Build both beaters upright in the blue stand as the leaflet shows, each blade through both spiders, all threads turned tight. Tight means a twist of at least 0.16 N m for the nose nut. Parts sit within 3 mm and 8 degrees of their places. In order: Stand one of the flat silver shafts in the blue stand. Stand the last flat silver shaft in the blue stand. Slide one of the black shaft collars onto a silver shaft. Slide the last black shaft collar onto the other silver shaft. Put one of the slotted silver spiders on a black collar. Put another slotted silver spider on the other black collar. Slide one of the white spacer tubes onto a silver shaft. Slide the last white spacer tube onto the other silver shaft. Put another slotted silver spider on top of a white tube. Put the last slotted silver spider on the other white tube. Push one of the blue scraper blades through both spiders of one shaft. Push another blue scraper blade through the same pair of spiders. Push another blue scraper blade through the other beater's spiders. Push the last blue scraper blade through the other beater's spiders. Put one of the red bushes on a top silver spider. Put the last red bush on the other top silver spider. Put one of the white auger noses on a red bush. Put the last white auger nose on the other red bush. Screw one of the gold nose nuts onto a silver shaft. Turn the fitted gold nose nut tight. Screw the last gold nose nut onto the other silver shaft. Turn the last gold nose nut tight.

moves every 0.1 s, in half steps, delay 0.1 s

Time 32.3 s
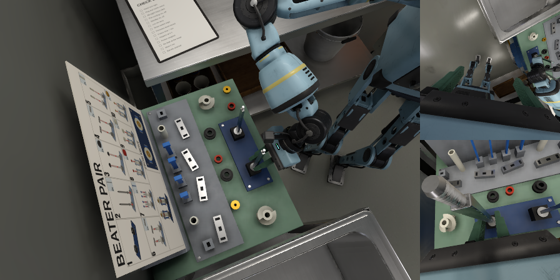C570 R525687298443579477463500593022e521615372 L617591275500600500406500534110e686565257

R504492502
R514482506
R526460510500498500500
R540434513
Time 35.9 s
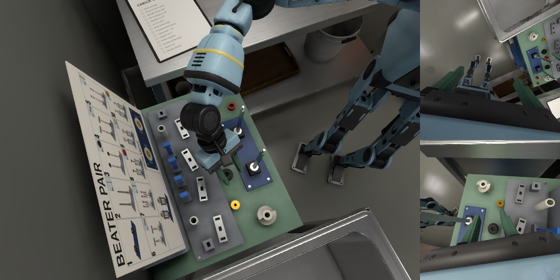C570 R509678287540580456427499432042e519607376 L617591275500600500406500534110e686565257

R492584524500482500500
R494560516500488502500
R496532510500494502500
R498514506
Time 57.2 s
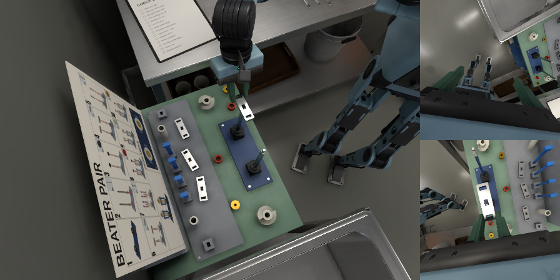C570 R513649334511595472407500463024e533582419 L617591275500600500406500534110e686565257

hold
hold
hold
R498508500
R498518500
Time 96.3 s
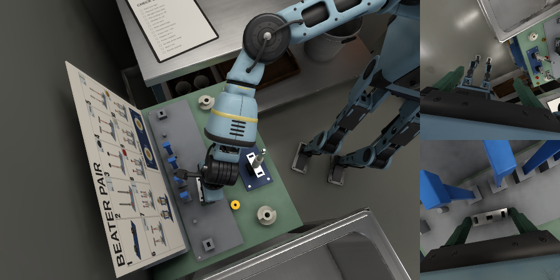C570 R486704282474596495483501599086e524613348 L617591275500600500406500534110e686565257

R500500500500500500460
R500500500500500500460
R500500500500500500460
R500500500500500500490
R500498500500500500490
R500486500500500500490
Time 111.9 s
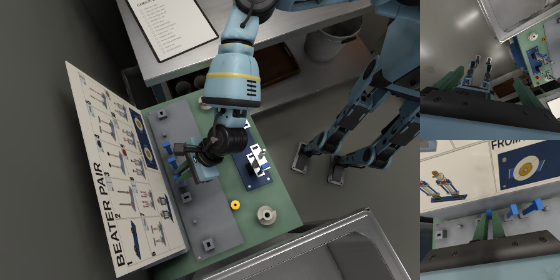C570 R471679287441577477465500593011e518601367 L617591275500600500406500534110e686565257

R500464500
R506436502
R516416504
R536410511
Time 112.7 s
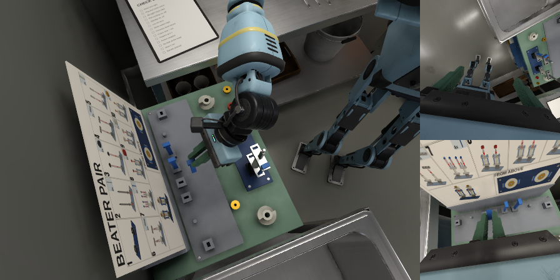C570 R485650292441577476463501593011e518594380 L617591275500600500406500534110e686565257

R593450532500498500500
R597462534500498500500
R599472534500496498500
R599488536500496498500
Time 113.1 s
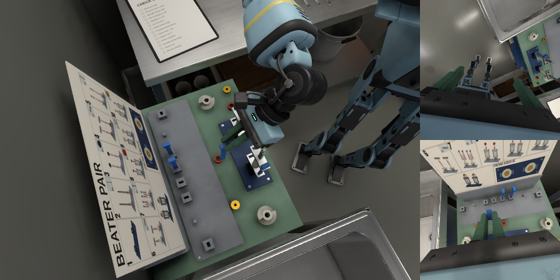C570 R506640299441577474461501592011e519593387 L617591275500600500406500534110e686565257

R595500534
R572506527500498500500
R546508515
R524506508
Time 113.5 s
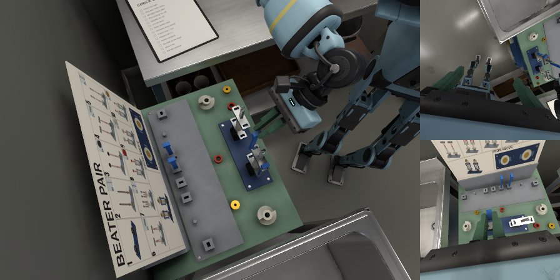C570 R523640305442577473459501591011e519593388 L617591275500600500406500534110e686565257

hold
hold
hold
R502506500502498500500
R502512500502496498500
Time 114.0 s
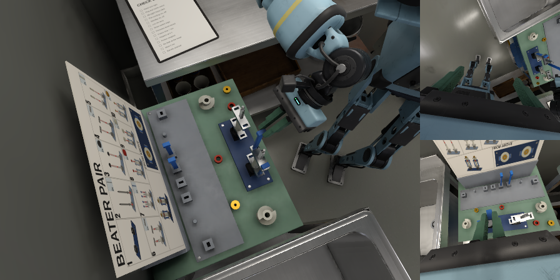C570 R525640306442577473459501591011e519593387 L617591275500600500406500534110e686565257

R502520500
R502526502
R502542500
R500558500
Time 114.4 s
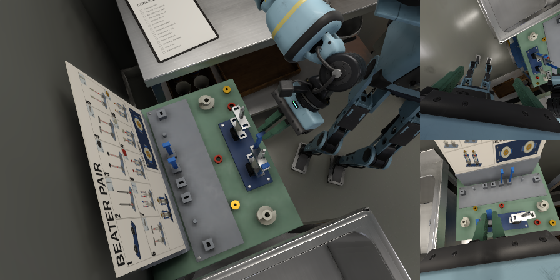C570 R525645306443578472457501590011e519593388 L617591275500600500406500534110e686565257

R500570500
R500570500
R500558500
R500542500
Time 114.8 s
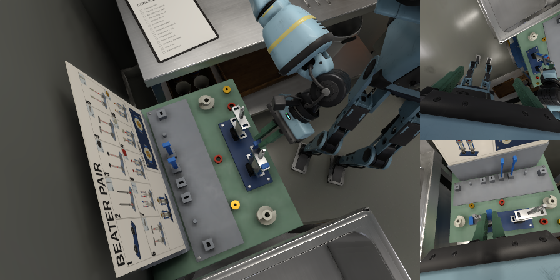C570 R525660305443578473457501590011e519596385 L617591275500600500406500534110e686565257

R500530500
R500524500
R500520500
R500516500
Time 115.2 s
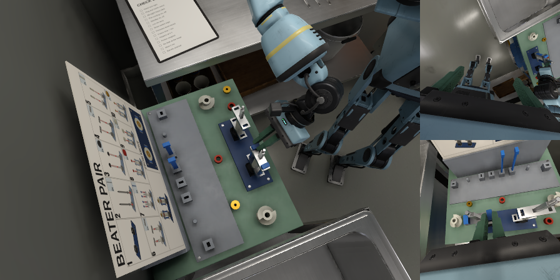C570 R525666305443577473457501590011e519598383 L617591275500600500406500534110e686565257

R500508500502500500500
hold
hold
R500502500500500500510
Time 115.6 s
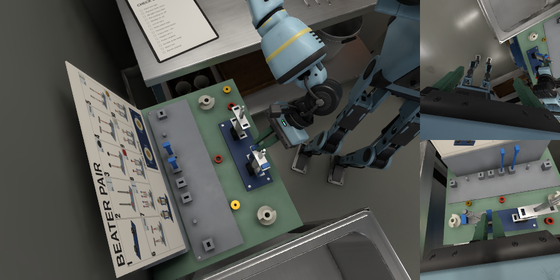C570 R525668305443577473457500590011e519599382 L617591275500600500406500534110e686565257

R500502500500500500506
hold
hold
R500498500
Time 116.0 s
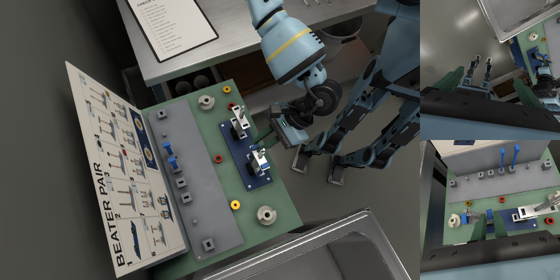C570 R525668305443577473457500590017e518599382 L617591275500600500406500534110e686565257

R508488504
R516476508
R520470512500496498500
R518470512502492496519
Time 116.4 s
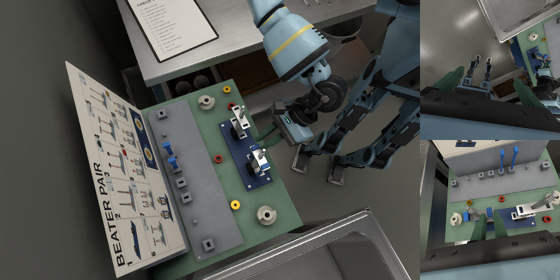C570 R528664306443578473457500590017e519599382 L617591275500600500406500534110e686565257

R508472508504484494500
R498476506506476492500
R490482506508468488500
R486486504510466488500
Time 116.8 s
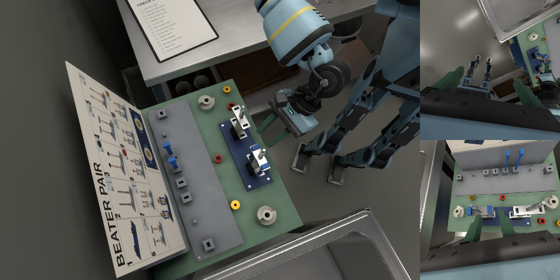C570 R529659308452581468444500583036e520595390 L617591275500600500406500534110e686565257

R482488504510466488500
R480490502510464488500
R478492504512464490500
R476494506512464492500
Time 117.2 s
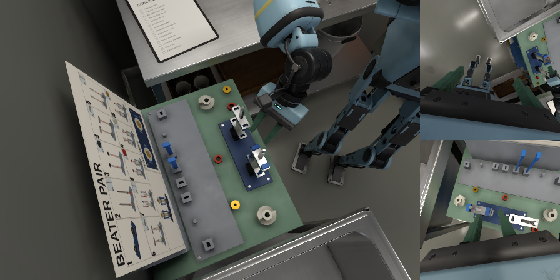C570 R525656309469588463424500566036e523591401 L617591275500600500406500534110e686565257

R474496506512466492500e506502520
R470496507514466492500
R464498503514464494500
R458508503516464494500
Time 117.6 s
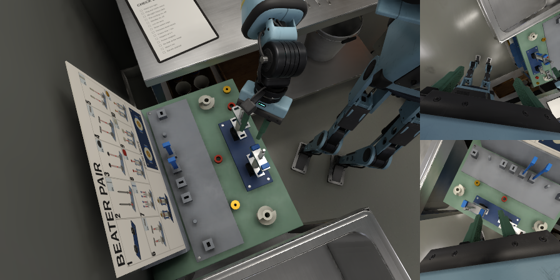C570 R519655311484592466410500544036e525591405 L617591276500600499406500534110e687564258

R446508497514464496500
R438512493514466496500
R432518487516466498500
R424522483516464500500
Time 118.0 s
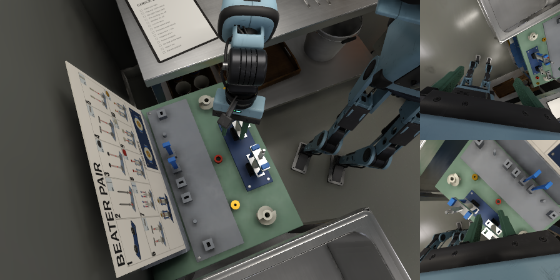C570 R507657310496596473402501519036e523591401 L617591275500600500406500534110e687565258

R418526479516464500500
R414528477516464502500
R410532476514466504500
R410536476514466504500
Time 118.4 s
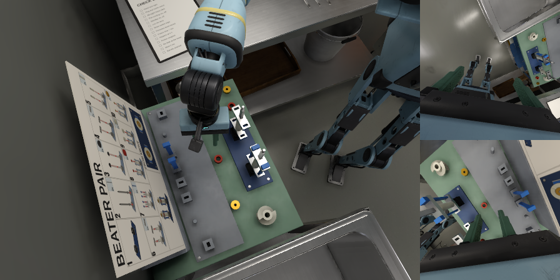C570 R489663305502599484400501492036e519594385 L617591275500600500406501534110e687565258

R418534477514470504500
R428530479512474504500
R436528483510478506500
R450522487508482506500
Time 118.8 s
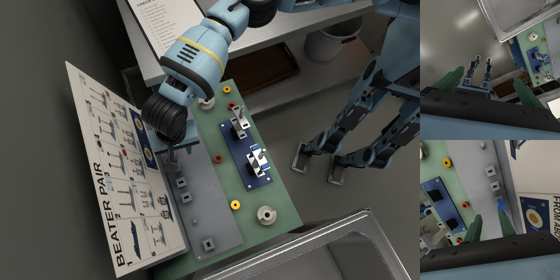C570 R472670301503600493404501471036e518598364 L617591275500600500406501534110e687565258

R466516493506488504500
R482508496502494504500
hold
hold
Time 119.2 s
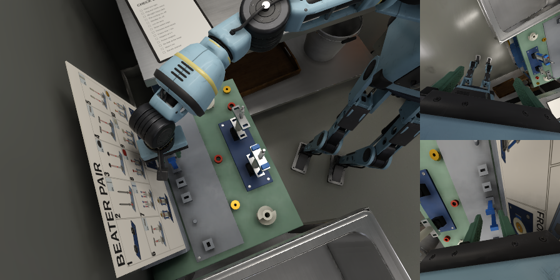C570 R466673299501600496407500464036e521602351 L617591275500600500406500534110e687565258

hold
R500518500
R500534500500502500500
R500536500e502516492
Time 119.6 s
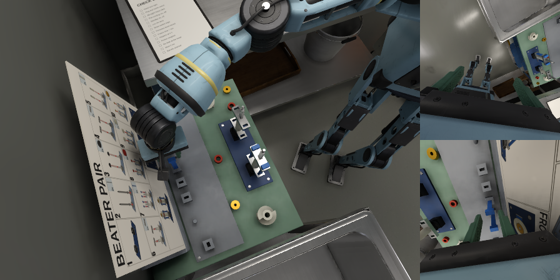C570 R466675299501600497407500464036e521603351 L617591275500600500406500534110e687565258

R500526498
R500514500
hold
hold
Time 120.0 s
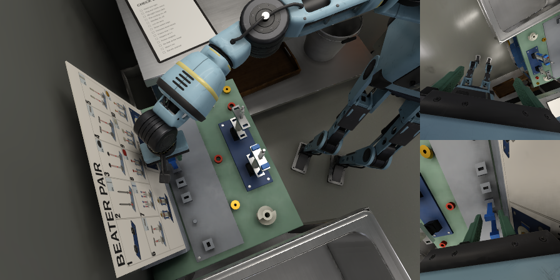C570 R465680299501600496407500464036e522606349 L617591275500600500406500534110e686565257

R500502500500500500464
hold
hold
hold
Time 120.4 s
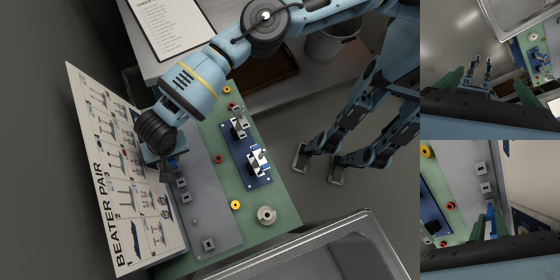C570 R465680299501600496407499464021e522606349 L617591275500600500406500534110e686565257

R500498500
R500482500
R502462500
R508436502
R516418506
